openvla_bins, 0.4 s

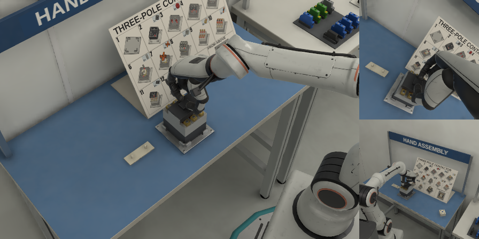R 16 -44 1299, -4 65 76, -66 -59 47, 7, tips 25 46 155, 26 84 157, 9 64 89, -15 61 79, -31 59 72. Base. Camera 1115, 0 -62 -79

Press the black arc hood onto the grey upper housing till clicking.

128 128 129 128 128 128 0 128 129 127 128 128 128 128 128 128 128 128 128 128 128 128 128 128 128
